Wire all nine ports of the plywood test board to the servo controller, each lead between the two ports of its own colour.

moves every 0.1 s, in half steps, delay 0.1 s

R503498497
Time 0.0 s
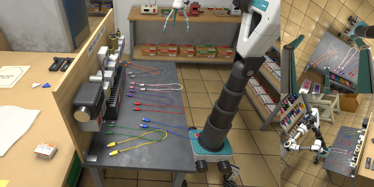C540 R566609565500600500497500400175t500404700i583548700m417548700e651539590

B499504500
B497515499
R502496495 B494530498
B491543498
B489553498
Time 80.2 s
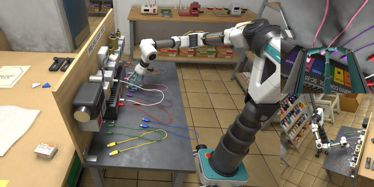C540 R488680482461592507484500401007t500489700i507505699m491506699e593613523

Ri497497500m499500500
Rt500501500i496497500
Ri496497500
Ri496497500
Rt500504499i498498499m503498499
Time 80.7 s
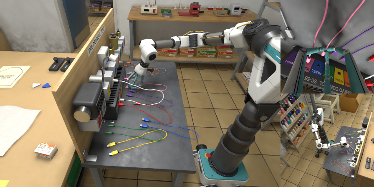C540 R488680482461592507484500401005t500488700i502502700m490506699e593613523

Rt500508497i492495496m508495497
Rt500507498i494496497m507496498
Rt500506498
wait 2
Rt500505498i496497497m503498498
Rt500498499i504501499m497502500
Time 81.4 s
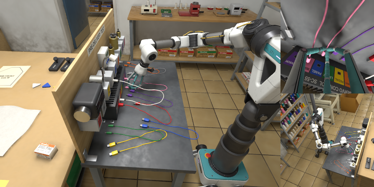C540 R488680482461592507484500401002t500490700i502502700m493504699e593613523

Rt500491500i513506500m491505501
Rt500489501i516508501m490506501
Ri516508501
Rt500497500i514508502
Ri514507502
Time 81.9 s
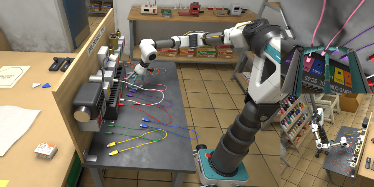C540 R488680482461592507484500401023t500479700i512507698m483510700e593613523

Ri513506503
R510496493i513506504
R523484487i513506504
R527466486
R516448493i510504503
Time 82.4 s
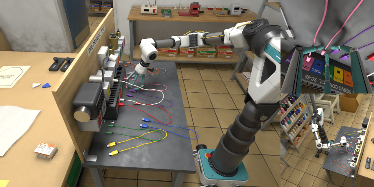C540 R489679481461592507484500401031t500479700i519512699m482511700e593612523

R496438502i499499500
R484440507i492496499
R481454506i491496498
Ri494497499
hold
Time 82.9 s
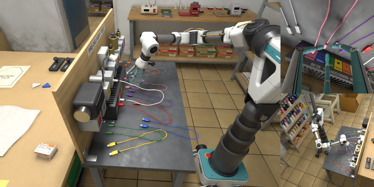C540 R489668482461592507484500401032t500479700i521512700m482511700e592609524

hold
R502496499
hold
R498508501500496500500
R492530501500492500500
R490546502500490500500
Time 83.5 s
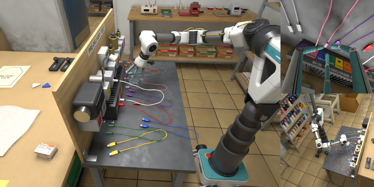C540 R488667482461592506485500401030t500479700i519511700m482511700e592608524

R490552502500492500500
R496548500
R499542498
R501532497e502506499
hold
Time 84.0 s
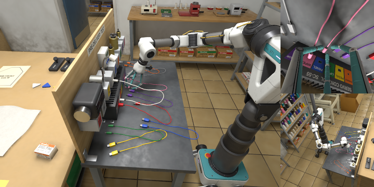C540 R486679482461592504489500401030t500479700i518511700m482511700e592612522

R502506499500500500500
Ri504501501
Rt500505500i499498502m504497500
hold
Rt500505500i499498502m504497500
Rt500505500i498498501m505498500
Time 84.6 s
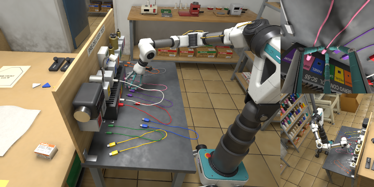C540 R486680482461592504489500401020t500483700i511508698m485508700e592612523

Rt500505500i498498501m505498500
Rt500505500i498498501m505498500
Rt500505500i498498501m504497500
Rt500501500i498497501m500499500
Ri497497500
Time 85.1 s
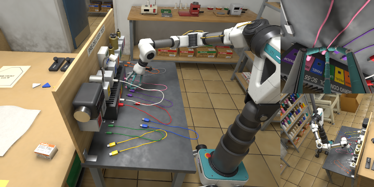C540 R486680482461592504489500401008t500489700i507505699m490506700e592612523

Rt500506498i497497498m506496497
Rt500510497i493495496m512493496
Rt500511497i492494496m512493496
Rt500509497i494495497m507494497
Ri493495497m506494497
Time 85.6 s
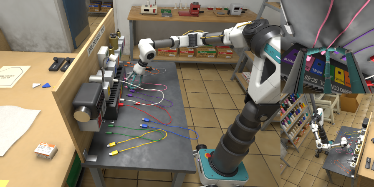C540 R486680482461592504489500401003t500490700i505504699m495506699e592612523

R501498497
hold
hold
R504476498
R510454498
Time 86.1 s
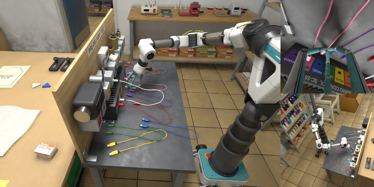C540 R486680482461592504489500401003t500490700i505505699m496505699e592612523

R530434498i493494497m506494497
R555432495500498500500t500509497i492494497
R583430495501496502500
R602430493501494502500t500508497i493494497m505494497
R613430493
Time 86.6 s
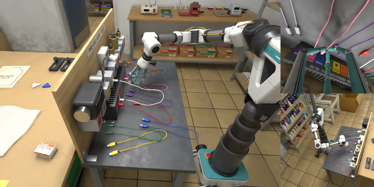C540 R494668482461592504490500400003t500491700i505505699m496505699e597607528

R615432492500494500500
R614430499500494500500
R608428510500494500500
R584428541500494500500
R554432572
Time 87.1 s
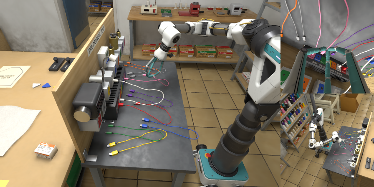C540 R518653482459591503495500400002t500491699i505505699m496505698e614596539

R512442600500494500500
R482456611
R461468618500494500500
R452472618499494503500
R451472619
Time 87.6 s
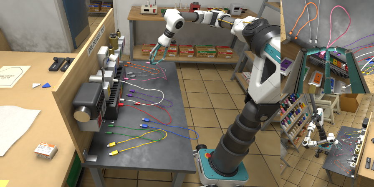C540 R521641503459591501499500400003t500491699i505505699m496505698e629583545

R452472618502496504500
R452472616502496504500
R450474617501494502500
R450472617501496502500
R452472616502496504500e456512491
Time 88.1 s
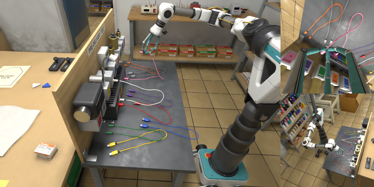C540 R510636530457590498503499400003t500491699i505505699m496505698e628583545

R452474612503496503500
R451476606503496503500
R450486580503496503500
R455494551
R470498522
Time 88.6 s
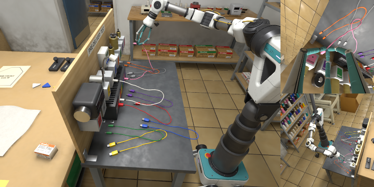C540 R498631555456590497507500400002t500491699i505505699m496505698e616586542

R487496506501500502500
hold
hold
hold
hold
hold
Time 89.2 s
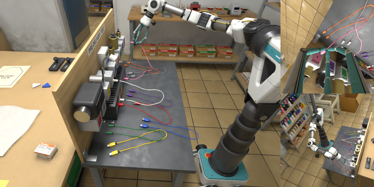C540 R494631558456590497507500400002t500491699i505505699m496505698e612587540

R487496499502496495500
R472496502500494491500
R460494498502492490500
R462494498502494490500
R469494499502496495500
